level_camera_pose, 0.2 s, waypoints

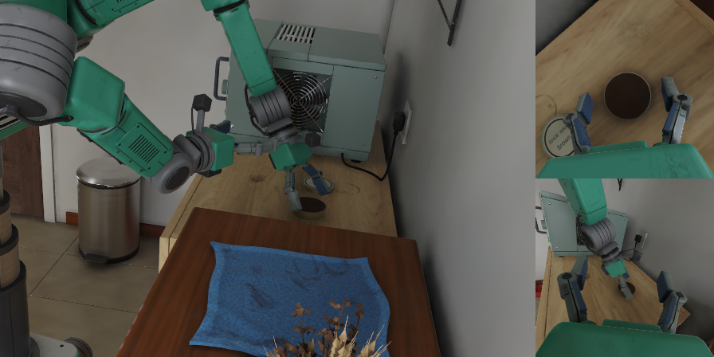R 8 394 1053, 62 0 78, 78 -1 -62, 98. L 152 562 1148, 49 80 -35, -58 0 -81, 98. Camera 592, 4 41 91, 99 -10 0
R502598513562500578578499438098 L538641537549580465442500419098

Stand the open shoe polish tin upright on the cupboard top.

L535633539549580465442500419098
